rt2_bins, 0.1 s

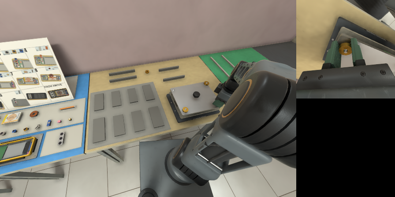R 302 -211 78, 0 0 -100, -73 69 0, 26. Base. Head -4 54. Camera 12 161 548, 58 -4 -81, -7 -100 0

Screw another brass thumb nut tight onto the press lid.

0 128 128 128 128 128 128 134 128 128 128 128 128
